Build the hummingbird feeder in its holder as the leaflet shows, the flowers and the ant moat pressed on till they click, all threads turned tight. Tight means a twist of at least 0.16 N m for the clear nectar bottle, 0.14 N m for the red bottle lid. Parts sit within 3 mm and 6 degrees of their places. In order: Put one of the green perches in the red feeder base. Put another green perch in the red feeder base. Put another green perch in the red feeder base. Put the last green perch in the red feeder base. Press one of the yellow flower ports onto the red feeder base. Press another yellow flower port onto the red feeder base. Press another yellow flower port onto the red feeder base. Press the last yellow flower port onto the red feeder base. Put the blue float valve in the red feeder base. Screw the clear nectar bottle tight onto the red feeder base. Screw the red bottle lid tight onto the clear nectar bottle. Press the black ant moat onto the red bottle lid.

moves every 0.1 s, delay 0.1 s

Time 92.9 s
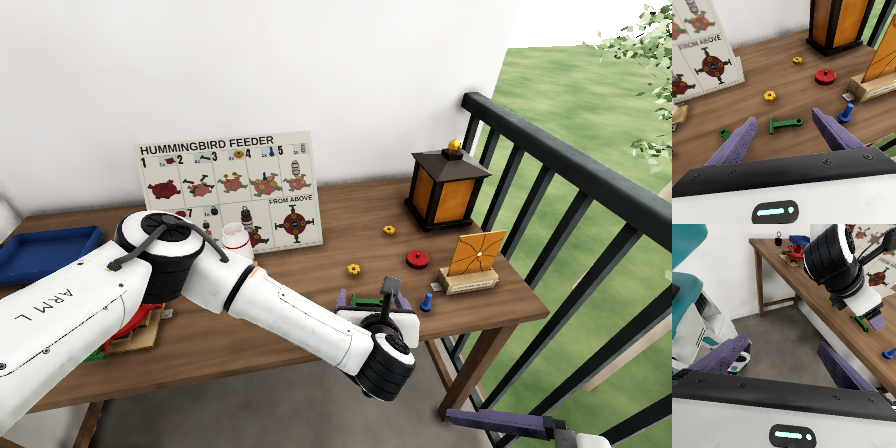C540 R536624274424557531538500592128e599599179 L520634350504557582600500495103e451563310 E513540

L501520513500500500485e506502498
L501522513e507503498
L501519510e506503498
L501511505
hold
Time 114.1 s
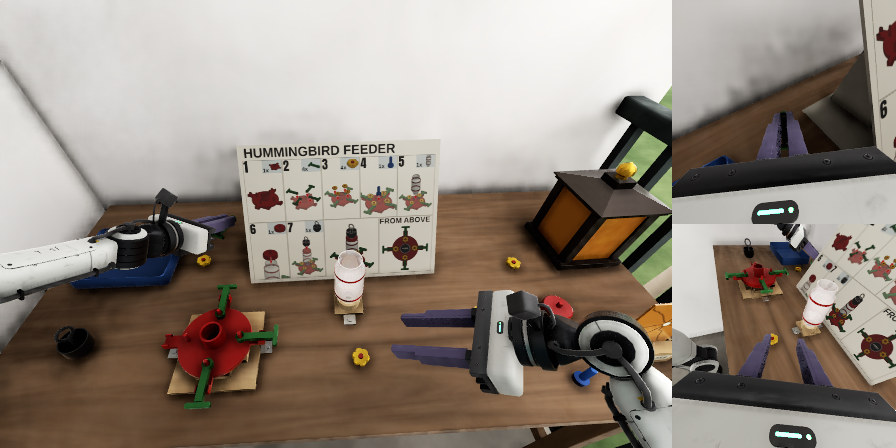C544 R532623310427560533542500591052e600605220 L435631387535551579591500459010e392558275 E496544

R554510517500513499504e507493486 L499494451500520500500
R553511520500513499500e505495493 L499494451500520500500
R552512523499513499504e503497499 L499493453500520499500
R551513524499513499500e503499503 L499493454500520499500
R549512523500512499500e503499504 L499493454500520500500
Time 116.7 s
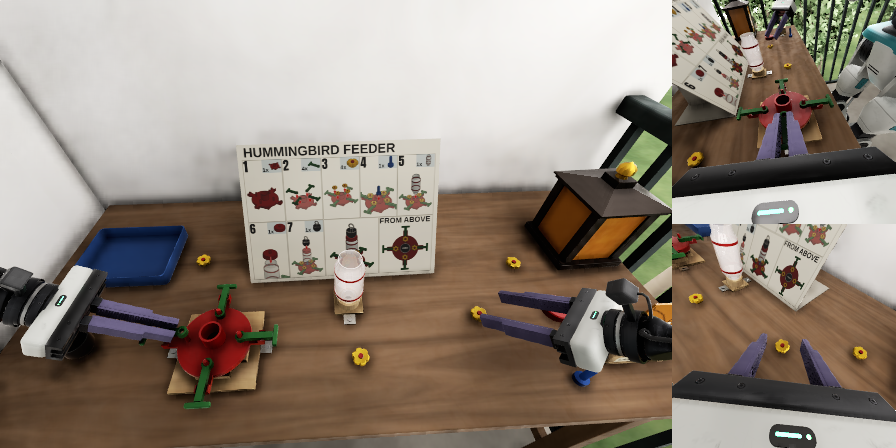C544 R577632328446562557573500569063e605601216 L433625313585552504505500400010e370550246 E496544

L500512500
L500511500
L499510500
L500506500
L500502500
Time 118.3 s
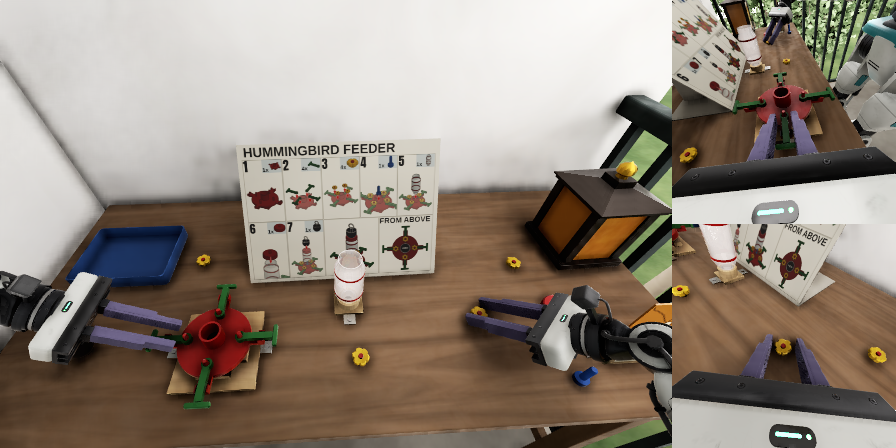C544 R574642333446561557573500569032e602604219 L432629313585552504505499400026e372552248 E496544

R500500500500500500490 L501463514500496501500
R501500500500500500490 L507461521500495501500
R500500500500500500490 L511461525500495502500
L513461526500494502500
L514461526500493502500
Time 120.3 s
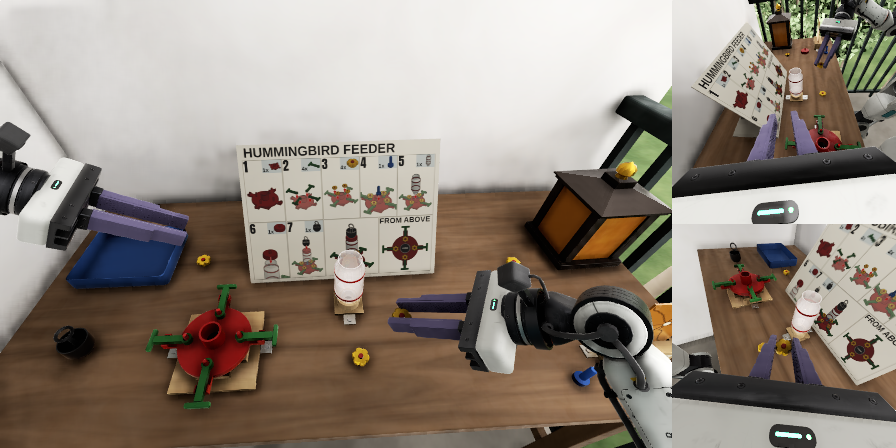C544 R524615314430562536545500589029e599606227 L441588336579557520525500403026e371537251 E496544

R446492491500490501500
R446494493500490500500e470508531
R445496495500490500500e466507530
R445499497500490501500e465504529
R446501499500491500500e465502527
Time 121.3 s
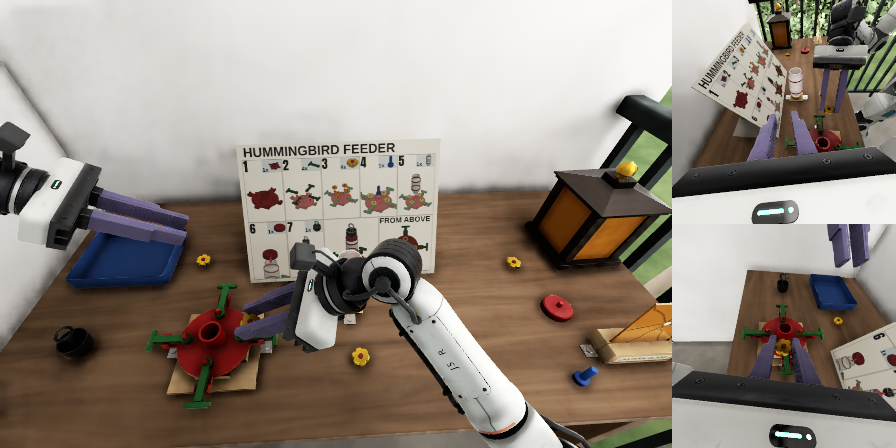C544 R463614311422562507509500600029e564609258 L442588336579557520525500403026e371538251 E496544

R447507504500492501500e462487519
R448508505500492501500e463485517
R453511504500493501500e466483514
R470517503500496501500e479490505
R488521502500499501500e492499498 L500500500
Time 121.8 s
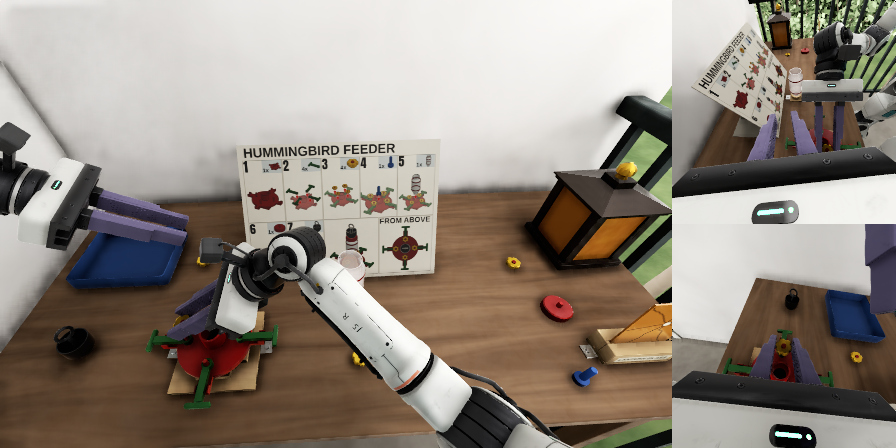C544 R435619312422562495493500600029e544601269 L442588336579557520525500403026e371538251 E496544

R497515501500500501500
R500506500500500500500
hold
hold
hold
hold
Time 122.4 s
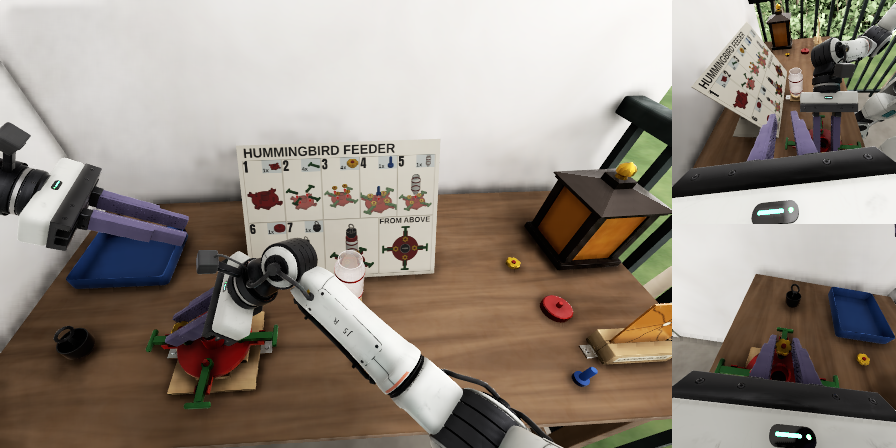C544 R433625312422562494493500600029e542601269 L441588337579557520525500403026e371538251 E496544

hold
R500504500
R500509500
R500511500
R500510500
R500507500
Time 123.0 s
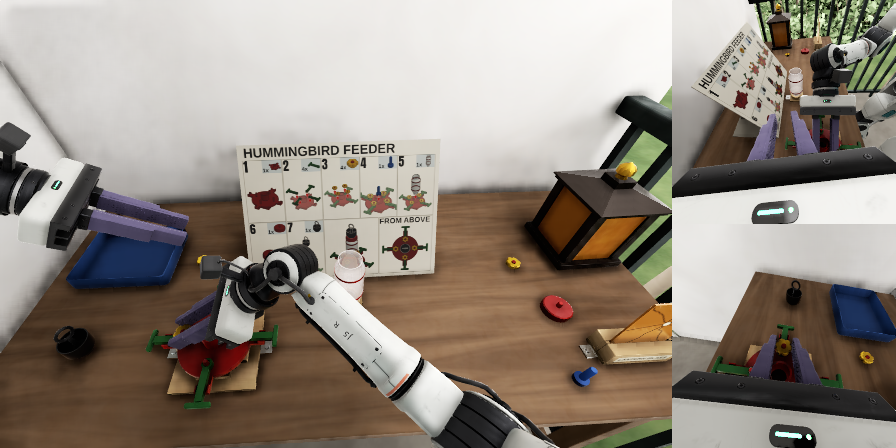C544 R433628312421562494493500600029e542601268 L441588337579557520525500403026e371538251 E496544

hold
hold
R502506500500500499500
R503509500500500498500
R504513500500500497500
R506517500500500496500
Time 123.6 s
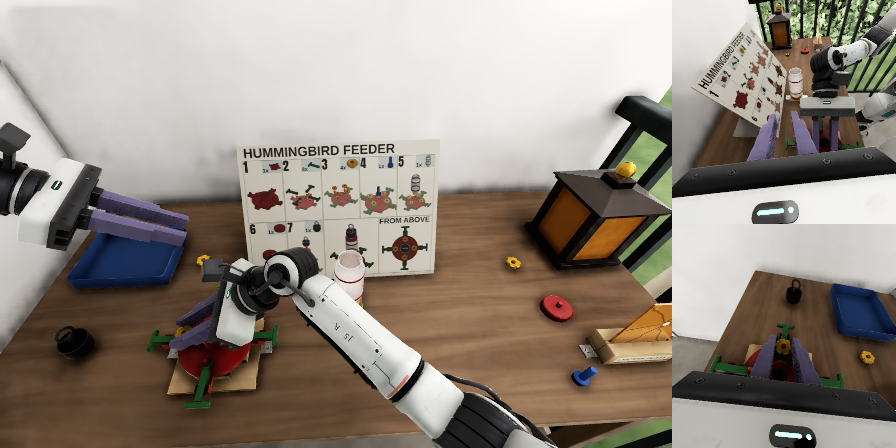C544 R433629313421561495493499600029e542601268 L441588337579557520525500403026e371538251 E496544

R507521500
R508524500499500495500
R508525500499500494500
hold
hold
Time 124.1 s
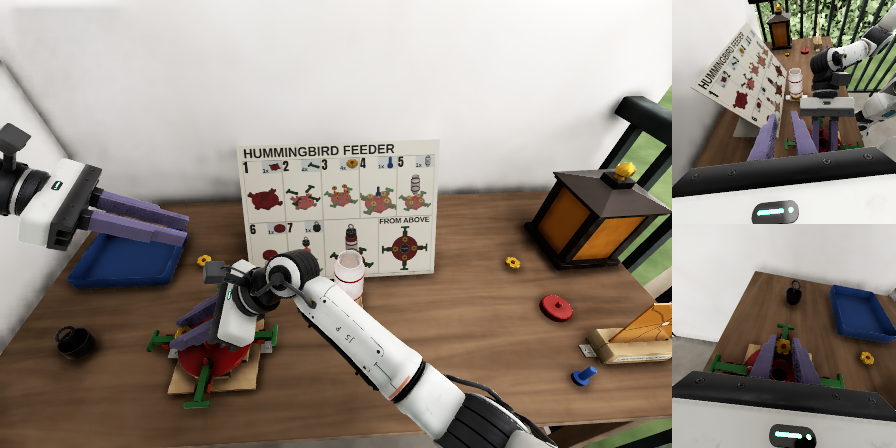C544 R433629313420560495493498600029e542602268 L441588337579557520525500403026e371538251 E496544

hold
hold
R507519500
R505514500499500495500
R503508500499500497500
R501503500499500498500
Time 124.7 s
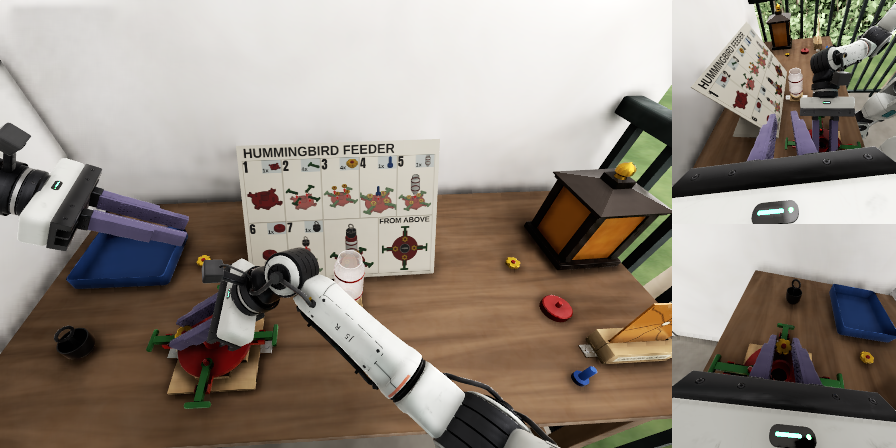C544 R433629313421561495492499600029e542601268 L441588337579557520525500403026e371538251 E496544

R500499500499500499500e497500499
R500496500e497500498
hold
R500498500
hold
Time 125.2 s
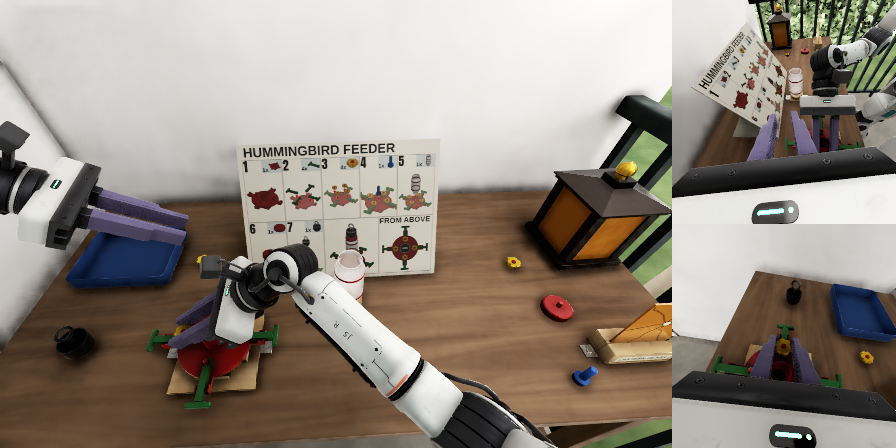C544 R433627312421562494493500600029e542601268 L441588337579557520525500403026e371537251 E496544

hold
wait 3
R500494500
R500489500
R500492501
hold
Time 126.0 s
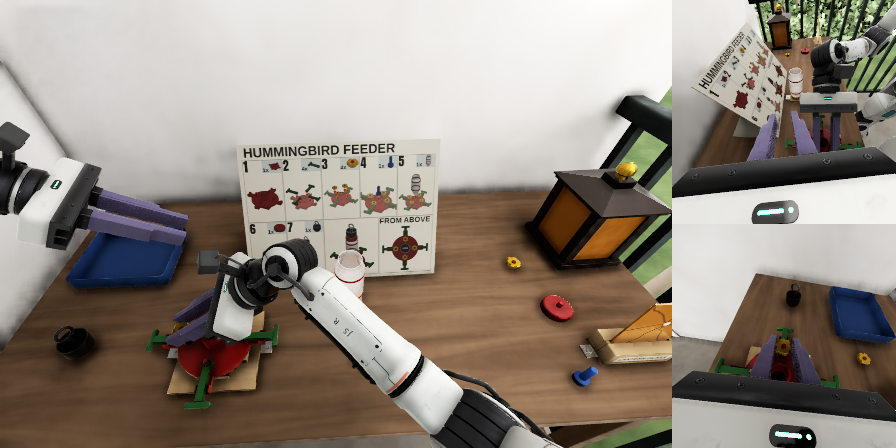C544 R433625313422562494493500600029e542601268 L441588337579557520525500403026e371537251 E496544

hold
hold
R500500499
hold
R500500500
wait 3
R500505500
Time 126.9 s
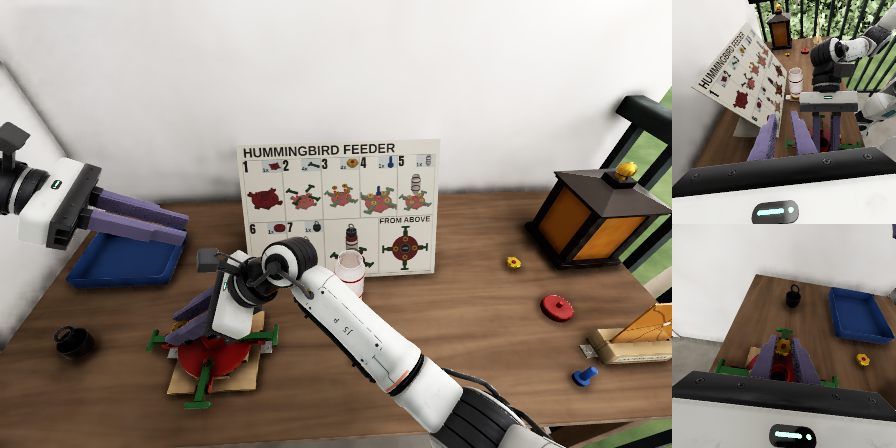C544 R433624313421562494493500600029e542601269 L441588336579557520525500403026e371537251 E496544

R501510500
R501511500
R500510500
R500507500
hold
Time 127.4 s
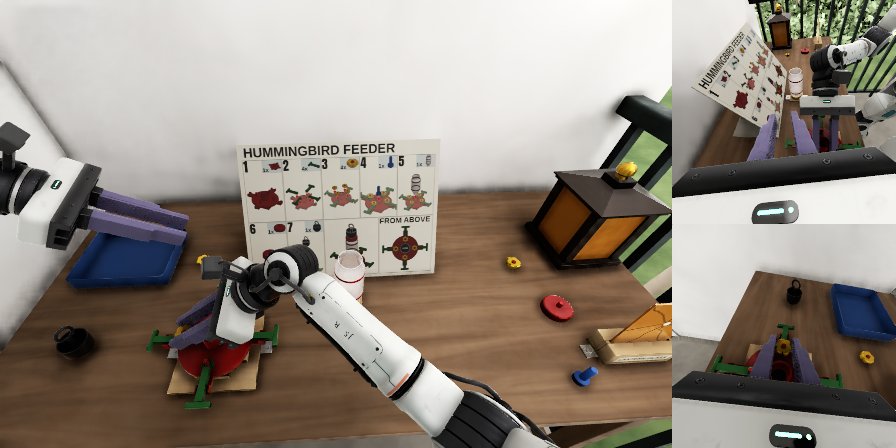C544 R433629312421562494492500600029e542601268 L441588337579557520525500403026e371537251 E496544

hold
R502506501500501499500
R504510500500501498500
R505515500500500497500
R507520500500500496500
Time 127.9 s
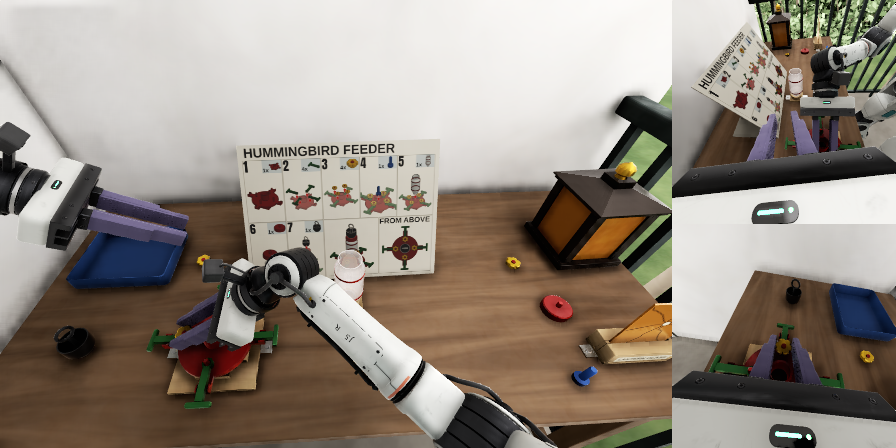C544 R433629313421561495493499600029e542602268 L441588337579557520525500403026e371538251 E496544

R508524500500500494500
R509528500
R510529500499500493500
hold
hold
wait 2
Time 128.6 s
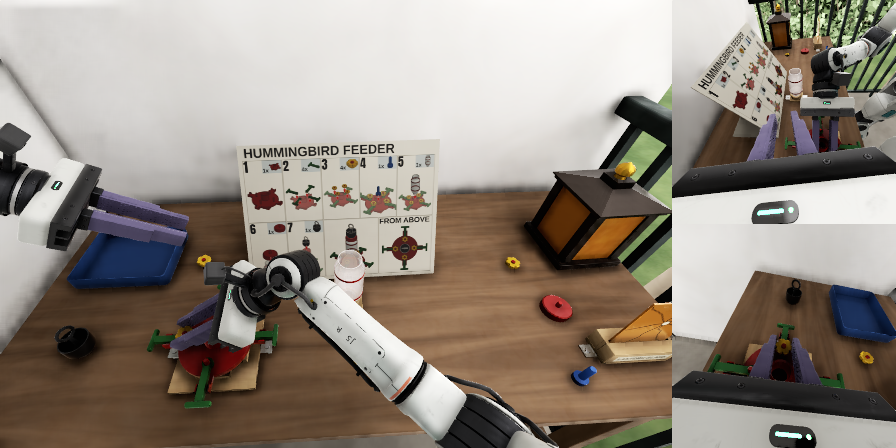C544 R433629313420560495493498600029e543602268 L441588337579557520525500403026e371538251 E496544

R508522501498500494500
R506516501498500495500
R504510501499500496500e497500498
R502503501499500498500
R501499501
R500495501
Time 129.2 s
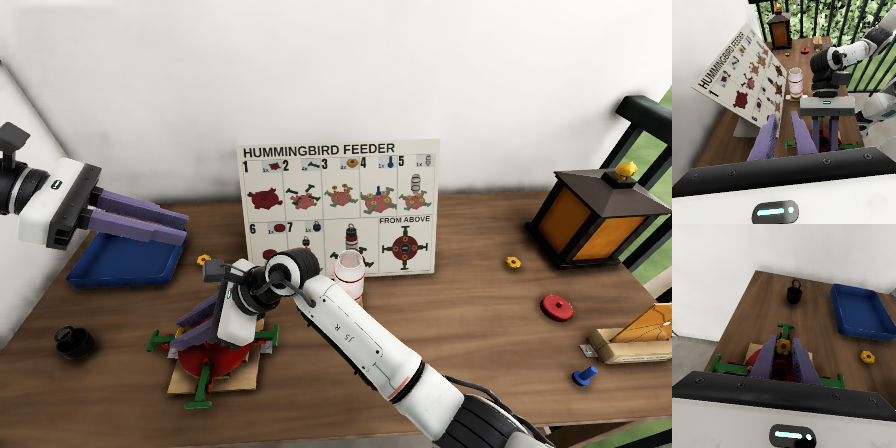C544 R433629312421561494492500600029e542602267 L442588337579557520525500403026e371538251 E496544

hold
R500496501
hold
hold
hold
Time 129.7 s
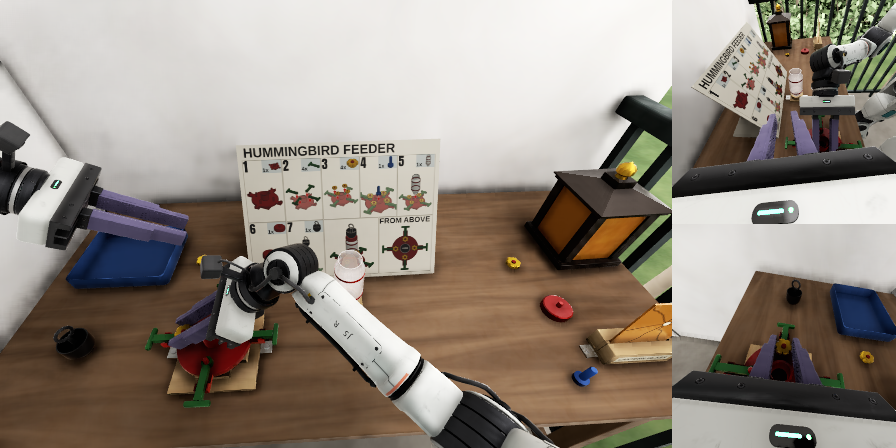C544 R433628312421562494493501600029e542601268 L441588337579557520525500403026e371537251 E496544

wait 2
R500502500 L495490499500501500503
R500505500501500500511 L488479497500502500505
L482467495500502501500
L478459494500503501508
L477455493500503500500e499486495
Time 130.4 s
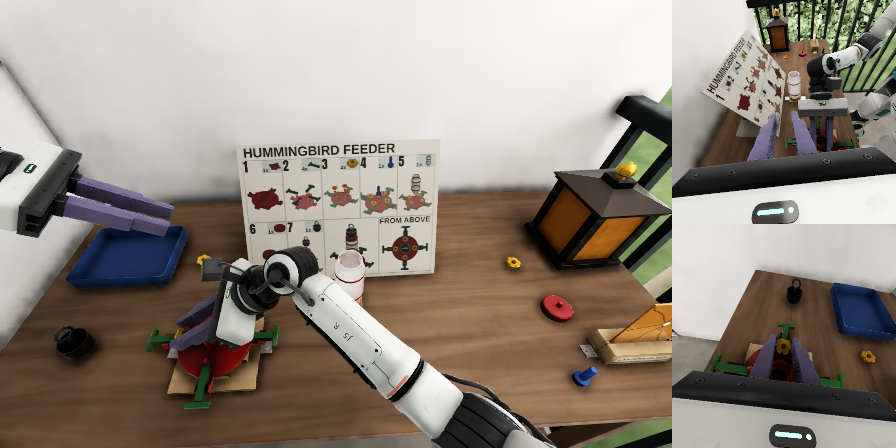C544 R433629312421562494492500600029e542601268 L437579335580558518522500403028e371535249 E496544

L482455490499503500505
L499461482499502502500
R501499500 L519471476
R505491500 L534486474500499502500
R511483502500501500500 L542500475499498502505
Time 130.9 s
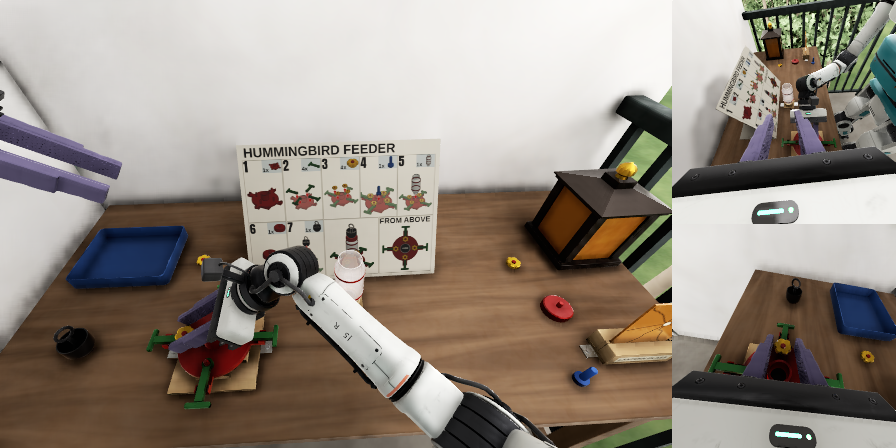C544 R434629313421562494492500600040e542601268 L433557327579560515519500402039e369529244 E496544

R523478506500504500500 L545508477499498502500
R533476511500507501500 L546511479500497502500
R539478514500509501500e524508495 L546514479500497502500e500497498
R543482516499510501500e524507494 L545517480499498501504
R544483518499510501500e525506495 L544520482499498501500
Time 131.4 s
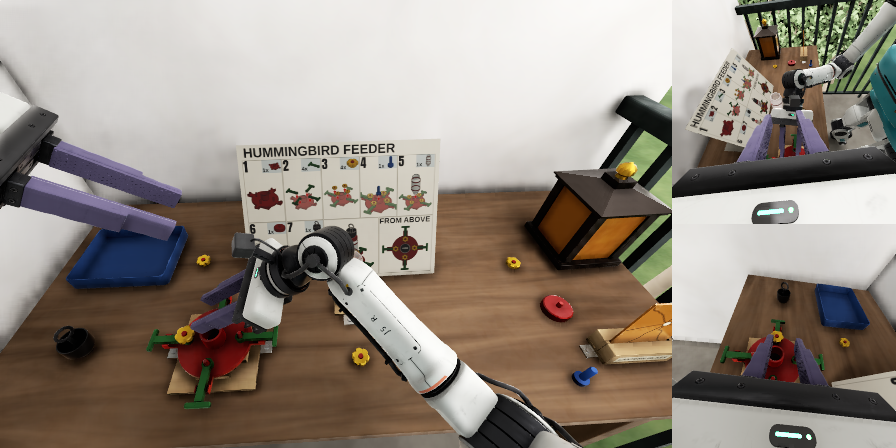C544 R448617317421561503503499600040e552604267 L458561314575563519524500403044e368529239 E496544

R544483518500510501500e524504496 L544523484499497502500
R544482518500511500500e523503496 L542526486500497502500
R544482518500511500500e522502497 L540530487500497501505
R543482518500511501500e522501497 L537534490499497501500
R544483518500511501500e521500498 L534537493499497502500
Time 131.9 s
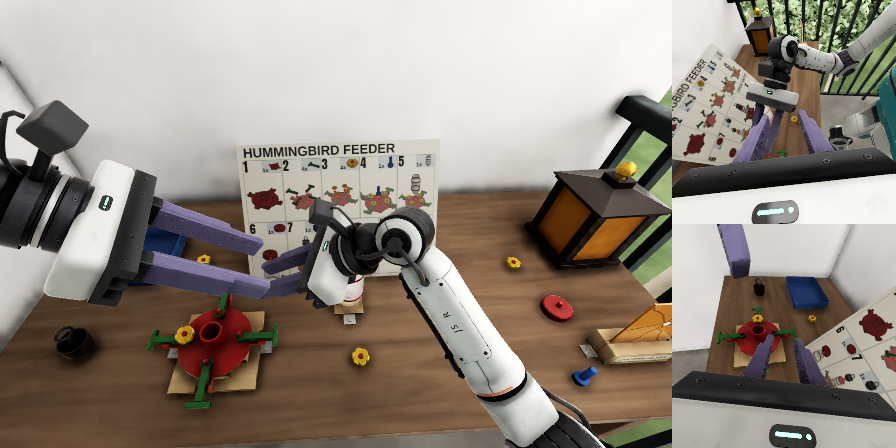C544 R473607327422560519523500597040e565606265 L482575306572566522529500404053e371526249 E496544

R544483517500511501500e520498498 L531541496499497502500
R544482517500510501500e519497499 L527545499499497501504
R544482518500510500500e518496501 L523547502500497501500
R544482518500511500500e518496501 L519549505500497501500
R544482517501511500500e518496501 L517549507500497501500
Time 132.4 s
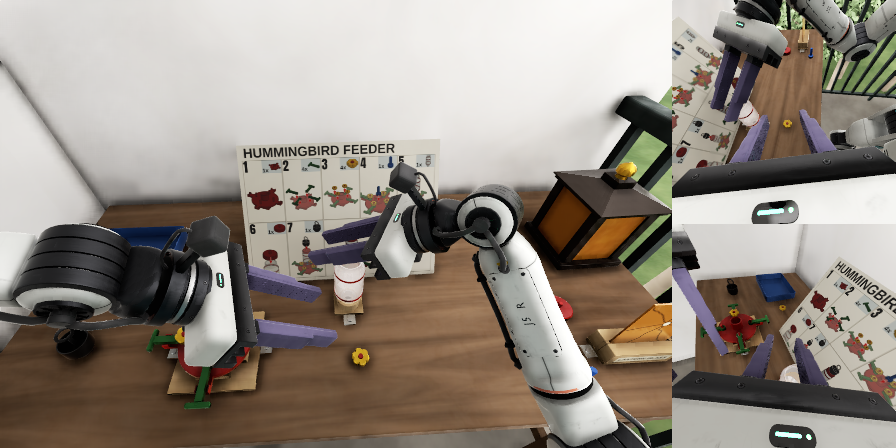C544 R498597337427558535543500590040e576605264 L499598303569568524533500406057e383529269 E496544

R542483517501510501500e516495501 L515550508500497502504
R534487514500508501500e513496502 L515551509500497502500
R524491509500506500500e509496502 L514549508500497502500
R513495505 L511540507500497501500
L507528505500497501500
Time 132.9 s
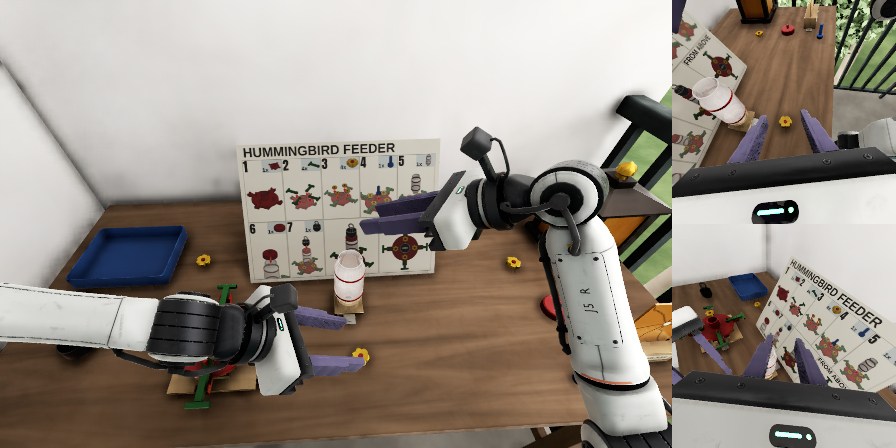C544 R518588345433557547558500582040e584603265 L509625306566570526537500407061e394552279 E496544

R500500500500501500500 L503515503
hold
L499501501
hold
hold
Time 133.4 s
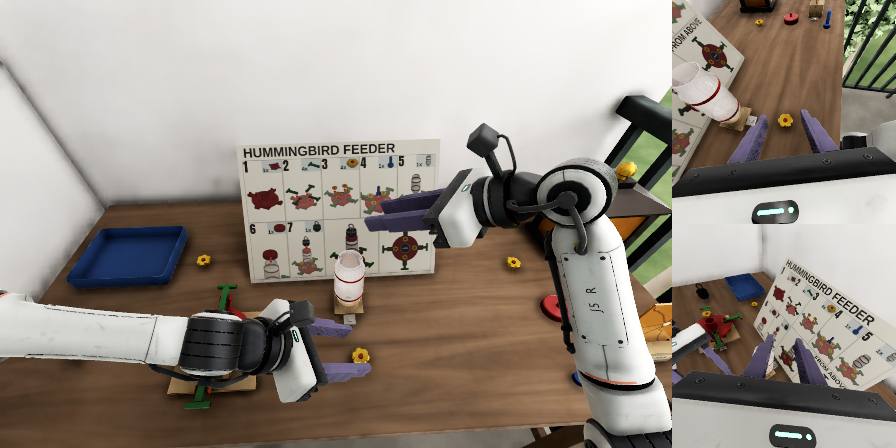C544 R519588345434557548559500581040e585603265 L511633308565571528539500408061e397559279 E496544

hold
hold
R511506503500503499503 L505510502500500500489
R523512505499506499505 L510520504500500500481
R535518507499510499500 L511523504
R544523509498513498507e511506477 L508520504
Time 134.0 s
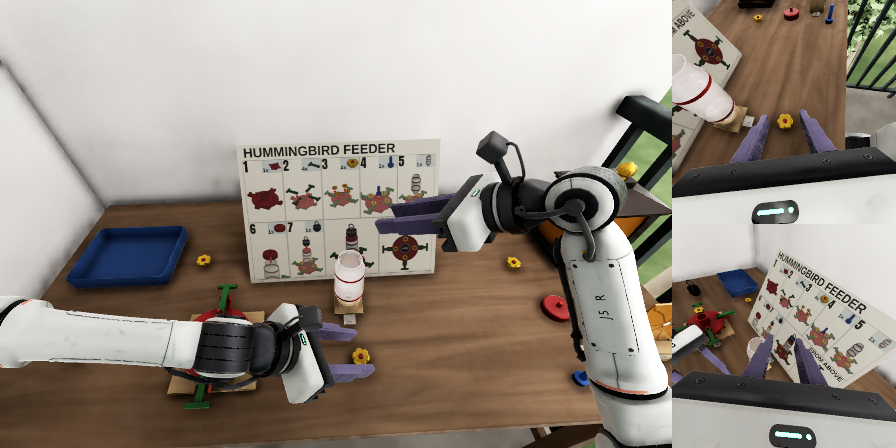C544 R526591347438558552564500577040e587603262 L514639309565571528540500408047e400563280 E496544

R548525510498514498500e509506476 L505511502
R549525510498514498503e510505477 L501503501500500500460
R550525510498515498500e509503479 L500500500500500500460
R549525509498515498503e507503481 L500500500500500500490
R549525509498515498500e505502484 L500500500500500500490
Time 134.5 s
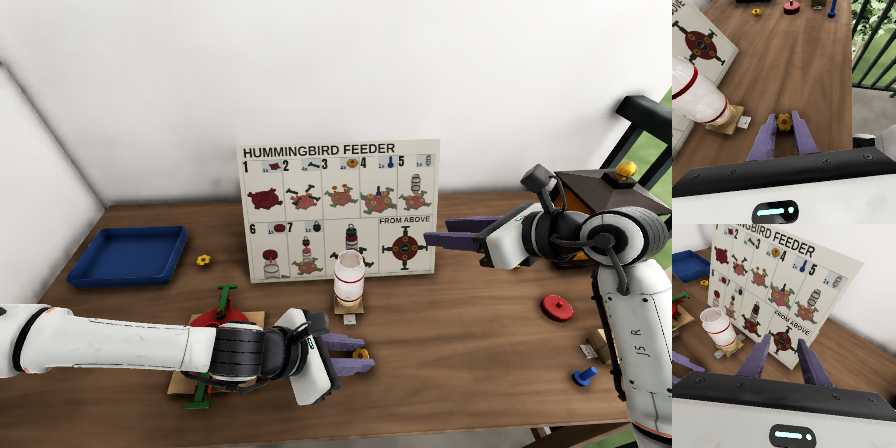C544 R553605352456563564582500557053e593606249 L515643310565571528540500408028e403567280 E496544

R550525509497515498500e504501487 L500500500500500500490
R550525509497514498500e502501490
R549525509497514499505
R549525509498515499500
R549525508498515498503 L500498500
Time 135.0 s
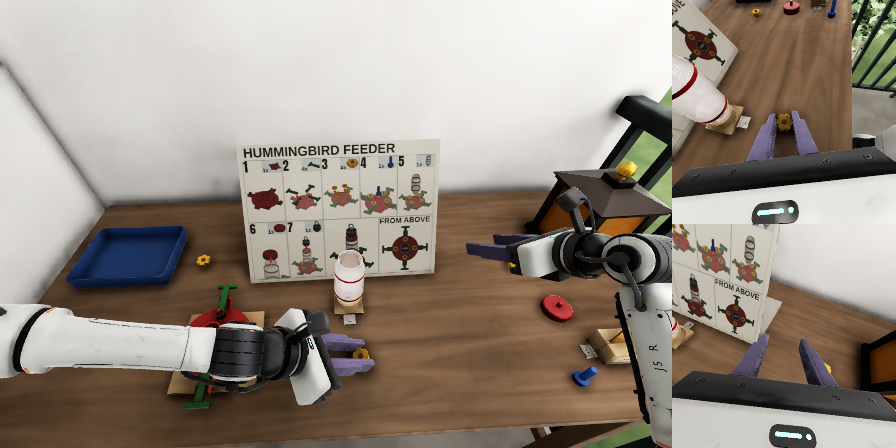C544 R580619357476567570595501532058e595607243 L516643310565571528540500408028e403567280 E496544

R549524508497514499500 L499488500
R547523507497514499500e499500504 L497478502e494483503
R538519506498512499500e497501504 L484474507500497499500e483479497
R527514504499508500500e498500503 L469474512501494498500e471479486
R514507502499504499500 L458478516502492497500e464482477
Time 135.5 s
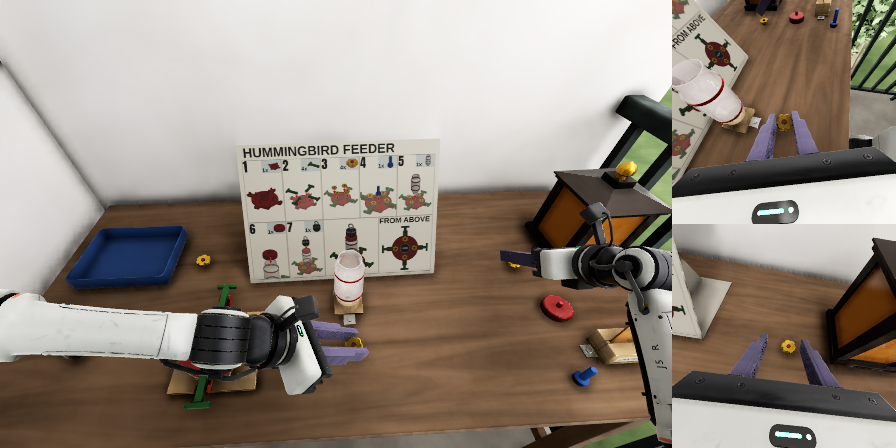C544 R605632361494570571600501508061e595607243 L510633312565570530543500410028e399561280 E496544

R504502500500502499500 L454483518501491497500
L451486516501490498500
L450487514501489499500
L448489513500488500500e474485468
L447490512499487501500e478482470
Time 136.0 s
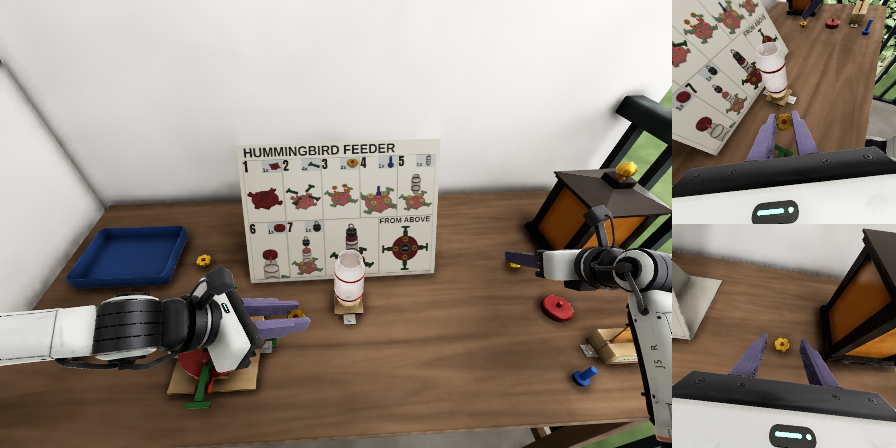C544 R607633361496571571600500506061e595607243 L483624320560567544559500419028e381552264 E496544

L447491510498487502500e481485469
L447492509498486502500e483487468
L448493509498486502500e486488470
L452498508498488502500e490493474
L469508506499492502500e495498487
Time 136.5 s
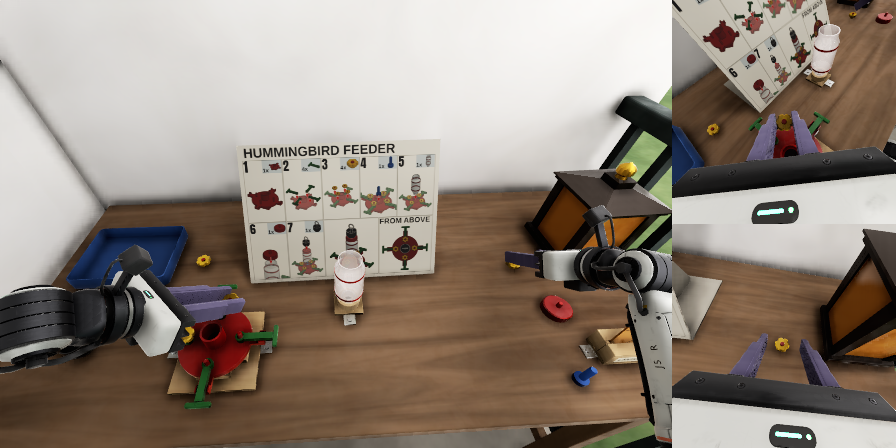C544 R607633361496571571600500506061e595607243 L454620326545570555578500437028e370544247 E496544

L487517503
L497513501500499500500
hold
hold
hold
hold
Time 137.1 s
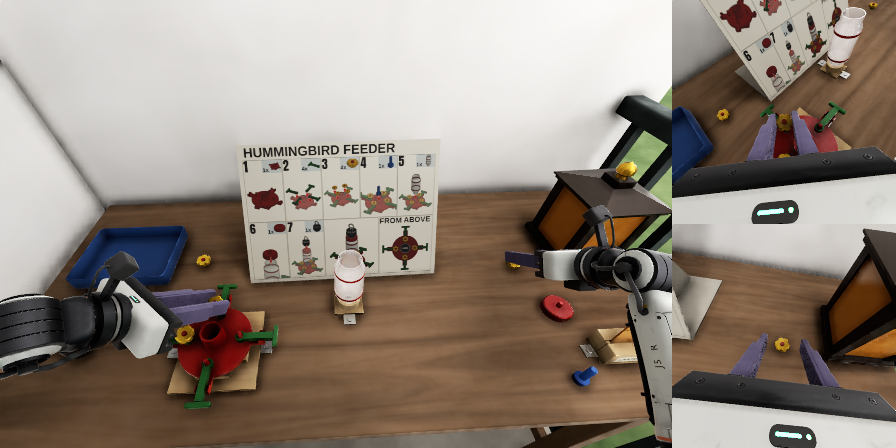C544 R607633361496571571600500506061e595607243 L448624327542571557581500441028e369545243 E496544

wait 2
L500505500
L501510500
L501511500
L500510500
hold
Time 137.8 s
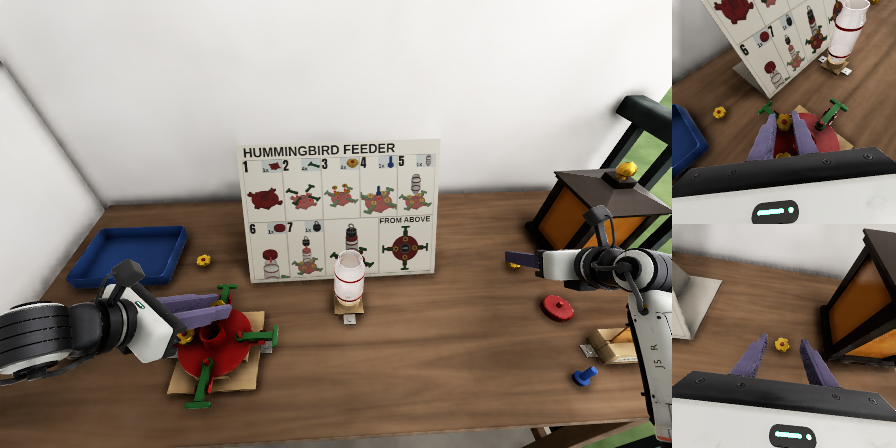C544 R607633361496571571600500505061e595607243 L448628327542571557581500441028e369546244 E496544

L500502500
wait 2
L499506498499500501500
L499510497
L499515495498500502500
L499520494496499502500
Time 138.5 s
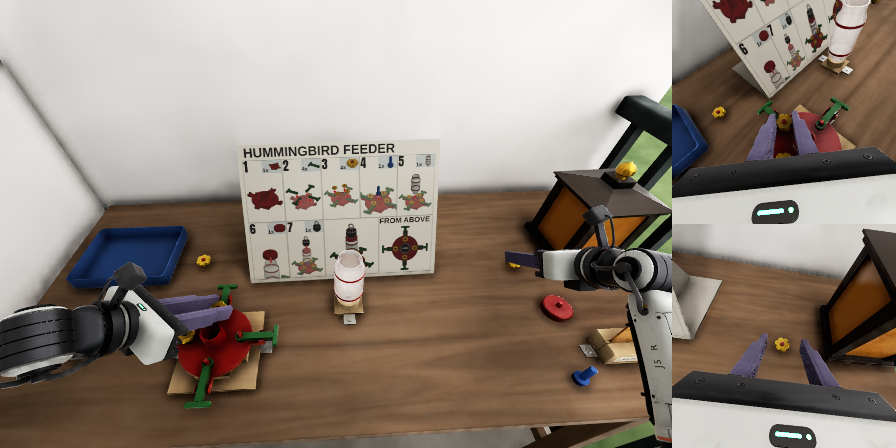C544 R607633362496570571600500505061e595607243 L448629327542570558581501441028e369548245 E496544

L498524492495499502500
L499527490494500502500
hold
hold
hold
hold
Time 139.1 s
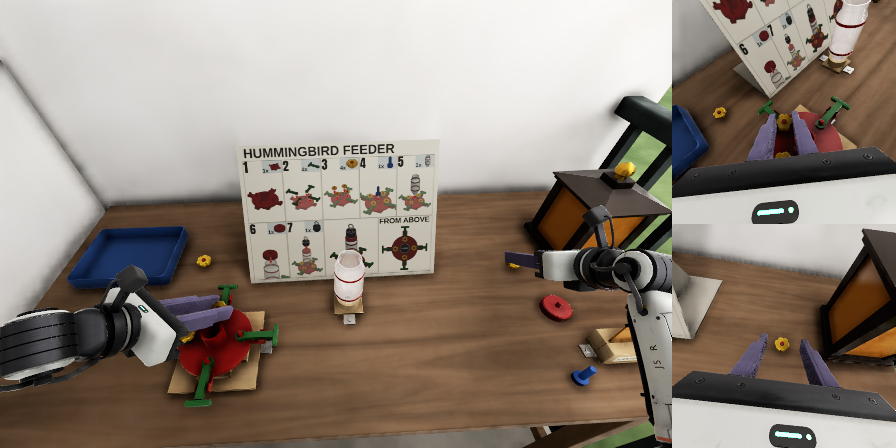C544 R607633362496570571600500506061e595607244 L448629328541570559581502441028e369549245 E496544

hold
L499522492494500502500
L499516494495500501500
L499509496496500500500
L500503498498500500500
L500498500
L500495500
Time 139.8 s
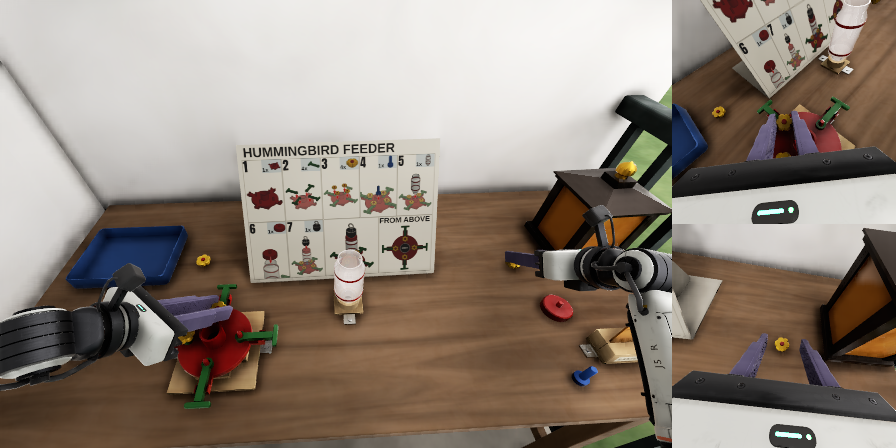C544 R607633361496571571600500506061e595607243 L448629327541570558581501441028e369548244 E496544

L500494501500500500500
R500500500 L500498500
hold
hold
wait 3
R499511506500500500490 L500502500
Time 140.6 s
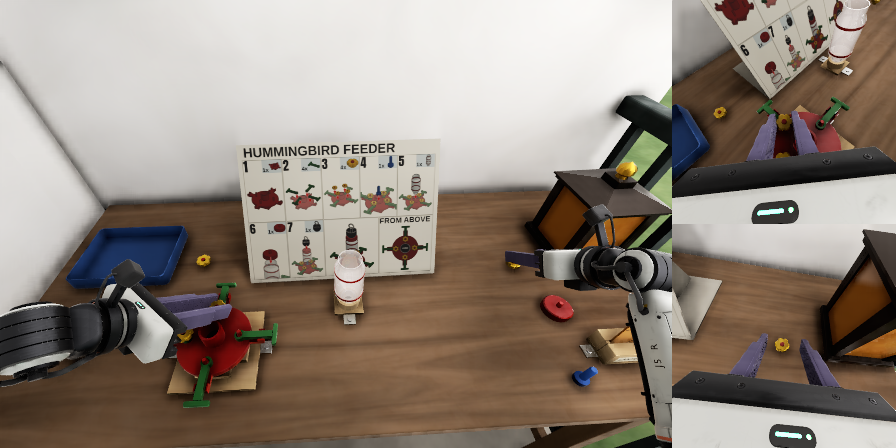C544 R607633361496571571600500505061e595607243 L448628327541571558581500441028e369547244 E496544

R499521511500500500482 L500504500500500500512
R499523511 L500504500
R499519508500500500500 Le500497502
R500511504
R500504502
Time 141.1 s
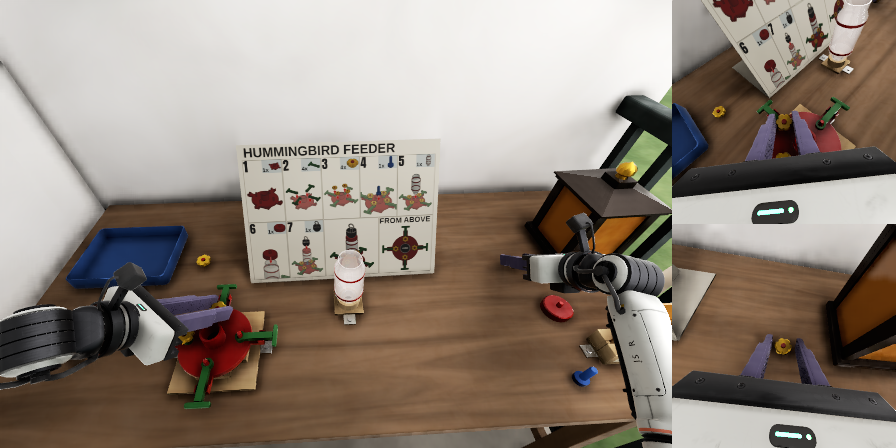C544 R606642366496571571600500506043e593607246 L448629327541571558581500442040e370547244 E496544

hold
hold
R500500500500500500460
R500500500500500500460
R500500500500500500460
hold
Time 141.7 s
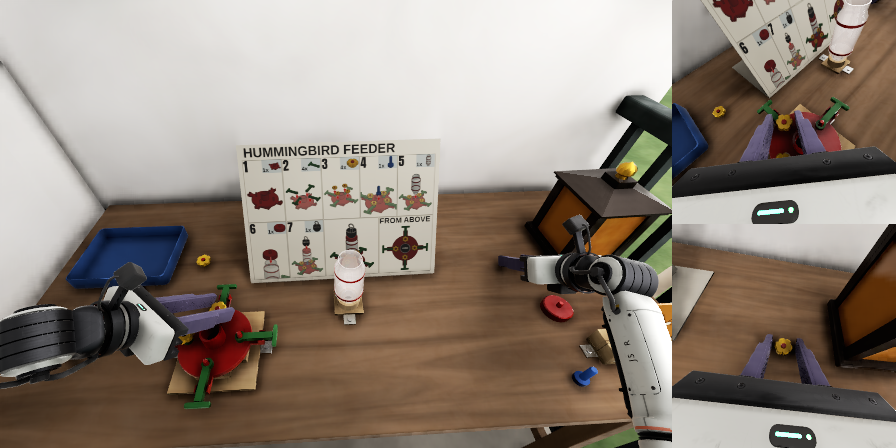C544 R606643366496571571600500506034e593607246 L448629327541571558581500441040e370547245 E496544

R500500500500500500471
hold
L500498499
L497489497
L493481498501501499506
L487486513506503495500
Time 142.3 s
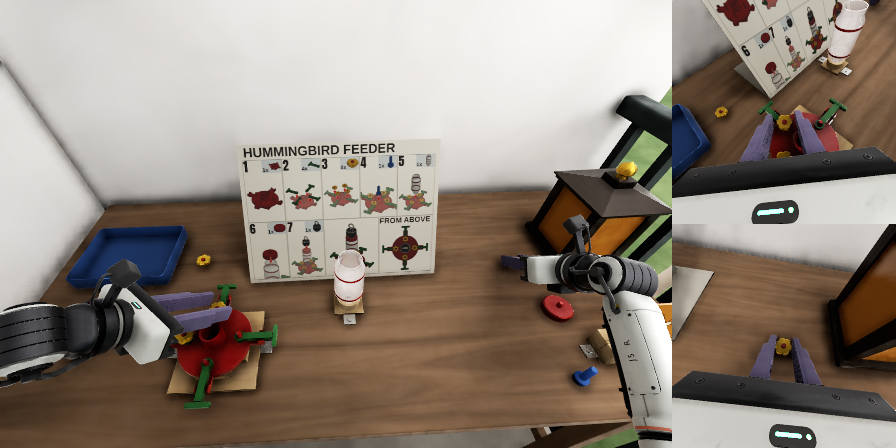C544 R606643366496571571600500506029e593607246 L447626326541570558581500441040e369546243 E496544

L482495531511504491512
L477503542512501491500
R500498500 L476508545511497492516
R500489499 L476511542506491496500
R499480499 L474512538501486499504
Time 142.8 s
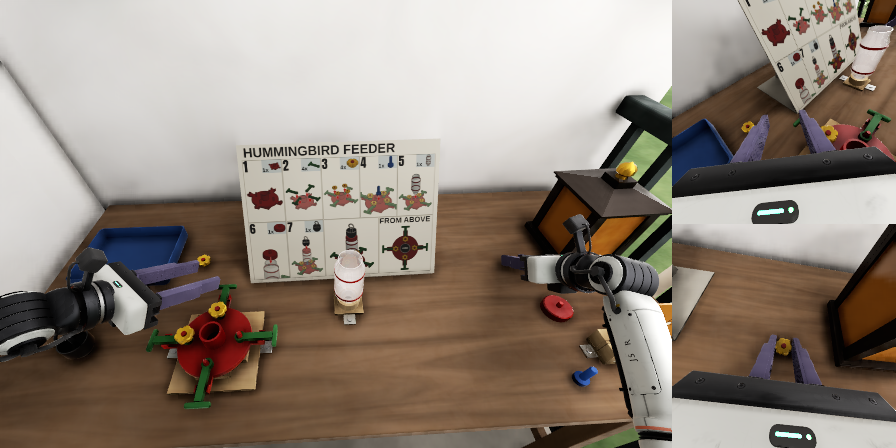C544 R606642366496571571600500506029e593607246 L436626345550553569581500441056e369548244 E496544

R485478492500496500500 L473512533499483501500
R468481482500491500500 L474512530497482502500e510534500
R458487476500488500500e498505481 L477511523497483502500e510524503
R453493474500486501500e496504480 L484507517498487501500e508517504
R451495472500485501500e497504480 L491504510499493500500e506511503
